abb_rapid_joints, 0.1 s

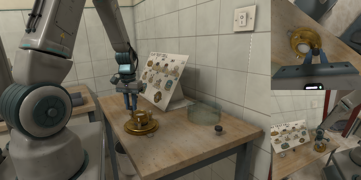R joints -43 23 12 126 -9 31 10, 297 317 81, 0 0 -100, -78 63 0, 24. Torso joints 548. Base. Camera 225 -374 372, 13 95 -30, 98 -17 -9
MoveAbsJ [-43.1,23.0,11.7,126.2,-8.7,31.2,9.9], vmax, fine, tool0;
g_MoveTo 23.8;
Set_torso [547.7];
Set_base [0.0,0.0,0.0];

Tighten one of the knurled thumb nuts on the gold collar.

MoveAbsJ [-49.8,22.7,3.9,126.2,-3.1,31.7,35.2], vmax, fine, tool0;
g_MoveTo 0.0;
